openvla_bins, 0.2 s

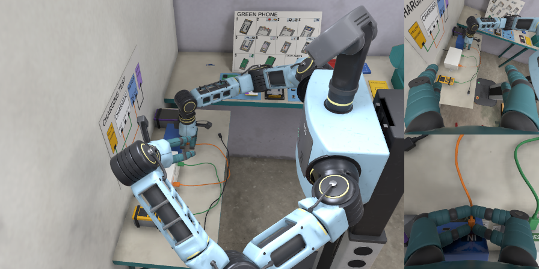R -49 42 1450, 5 72 69, -12 69 -71, 0, tips 19 -7 106, 19 5 106, -19 9 109, -19 -10 109. L -94 44 900, 15 -5 99, 96 -22 -16, 112, tips 19 66 131, 19 -66 131, -19 -66 131, -19 66 131. Base. Camera 1077, -5 -72 -69

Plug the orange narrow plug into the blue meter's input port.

135 129 129 128 128 128 33 128 125 129 128 132 129 128 133 129 128 123 129 128 128 128 128 128 128 255 128 128 128 128 128 128 128 128 128 128 128 128 128 128 128
